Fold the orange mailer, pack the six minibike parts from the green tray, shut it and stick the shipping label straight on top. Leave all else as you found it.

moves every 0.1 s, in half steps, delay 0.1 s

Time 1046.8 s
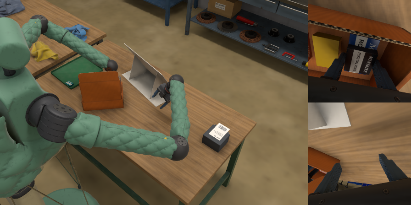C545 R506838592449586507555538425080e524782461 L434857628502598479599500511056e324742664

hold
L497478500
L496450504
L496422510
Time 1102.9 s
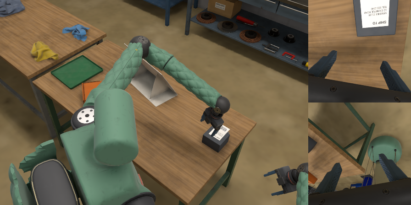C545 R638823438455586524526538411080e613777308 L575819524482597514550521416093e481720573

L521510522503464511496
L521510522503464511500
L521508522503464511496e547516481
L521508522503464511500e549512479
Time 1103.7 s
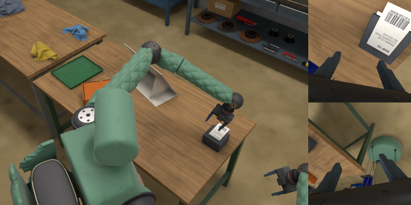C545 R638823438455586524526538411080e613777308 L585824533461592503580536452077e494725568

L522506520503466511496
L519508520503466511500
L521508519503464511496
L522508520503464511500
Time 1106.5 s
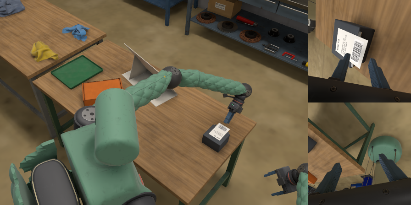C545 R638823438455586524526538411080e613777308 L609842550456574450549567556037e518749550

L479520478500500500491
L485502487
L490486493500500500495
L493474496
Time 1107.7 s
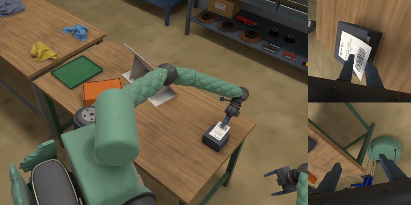C545 R638823438455586523526538411080e613777308 L604842545456574450549567556023e513748554

hold
hold
hold
hold
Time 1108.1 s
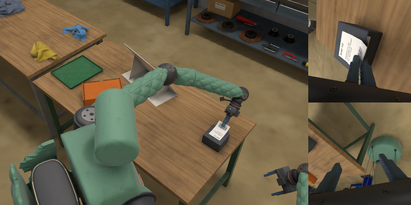C545 R638823438455586524526538411080e613777308 L604842545456574450549567556000e513748554

L497494497
L496486496
L494478495
L493472496
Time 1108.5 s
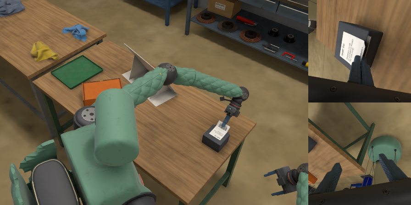C545 R638823438455586524526538411080e613777308 L604841545456574450549567556000e512747555

L493470496
L494468495e515494489
L494462495e514490491
L496452496e512484492
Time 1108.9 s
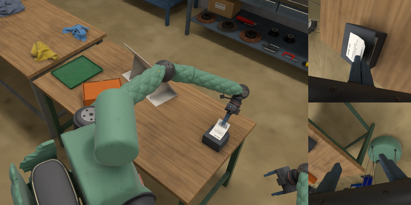C545 R638823438455586524526538411080e613777308 L603836544456574450549567556000e510744557

L494446497
L496448499
L497458497
hold
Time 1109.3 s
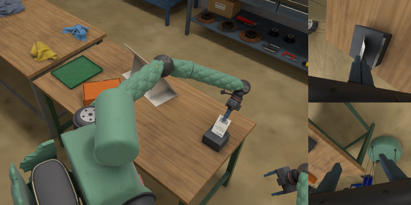C545 R638823438455586524526538411080e613777308 L603827543456574450549567556000e507738559

hold
L497498500
hold
L480492504500498500500
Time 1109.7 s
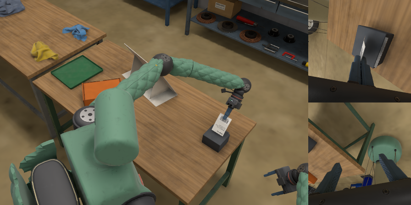C545 R638823438455586524526538411080e613777308 L603823543456574450549567556000e507737560

L451486509501494499500
L422480518501490499500
L401474523499488499500e417484543
L394472525497486500500
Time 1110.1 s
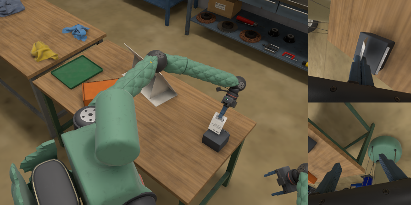C545 R638823438455586524526538411080e613777308 L596822545457575449547566558000e497734566

L394472525500486500500
L395474523500486500500
L396472525499486501500
L395474523499486501500
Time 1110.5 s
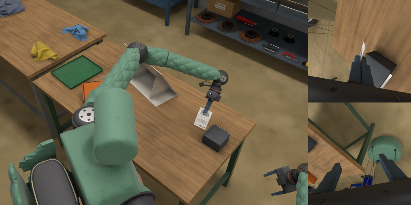C545 R637823438455586524526538411080e612777308 L572816550464575445542566562000e472729576

L395474523500486500500e405486519
L396472522500486500500
L393470522499488501500
L395474520499488501500
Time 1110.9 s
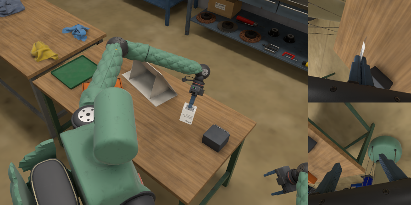C545 R638823438455586523526538411080e613777308 L553812555469575441536566566000e446726581

R500498497 L396474522499486501500
L398472523500486500500
L395472523500488500500
L395474523499488501500
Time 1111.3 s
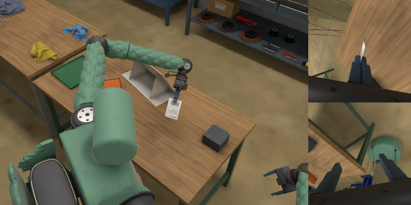C545 R637823438455586523526538411080e612777308 L531807560475574438529567569000e421725581

L398478526500486503500
L398482532501486501500
L397488539500486500500
L400494544499486501500
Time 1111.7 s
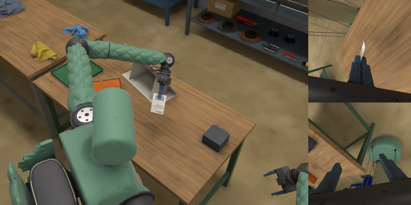C545 R637823438455586523526538411080e612777308 L507802567481575436521566572000e397725576

L403502550499486501500
L409506552500488500500
L411510556500488500500
L412512558500486500500e458508478
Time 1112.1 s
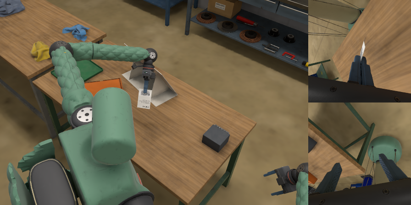C545 R637823438455586523526538411080e612777308 L486803578488574434514567573000e379726569

L412514561501486501500e462510479
L411514562501486501500e467510480
L412512561500488500500e474508481
L411514559500488500500
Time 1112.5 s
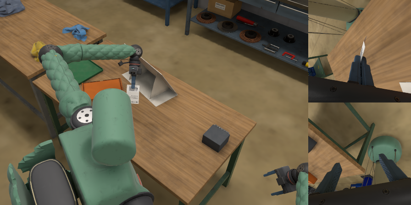C545 R637823438455586523526538411080e613777308 L468806592495574433506567574000e367728563

L414512559500486500500
L411514559501486501500
L412512561501486501500
L412514561501488501500
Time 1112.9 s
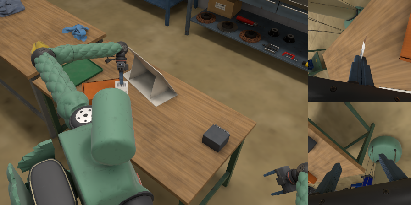C545 R637823438455586523526538411080e613777308 L449810605502574433498567574000e360729559

L414514559500488500500
L409514561501486499500e506504505
L411514559503486500500e507506504
L416512556501488501500e515504508
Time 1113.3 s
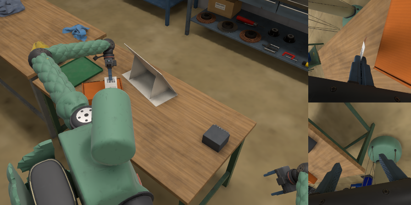C545 R638823438455586523526538411080e613777308 L433813617507574433492567573000e357728557

L433508547501490501500
L452506532
L477500514
L494496500500500500500
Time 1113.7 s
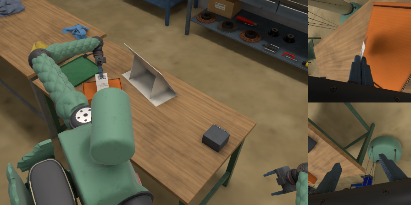C545 R637823438455586523526538411080e613777308 L416817629513574434485567573000e358729557

hold
hold
L501516493
L502534489
